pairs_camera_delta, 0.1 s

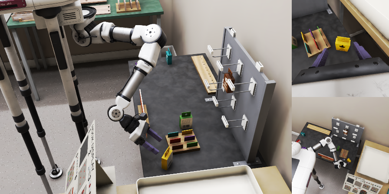R 48 203 1266, 78 61 15, -19 45 -87, 80. Base. Camera 1769, -5 -78 -62

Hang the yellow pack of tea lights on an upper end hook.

position x=-9 y=+6 z=+11 rotation rx=+4.5 ry=+8.5 rz=+1.1 | base forward=+0 left=+0 turn_left=+0.0
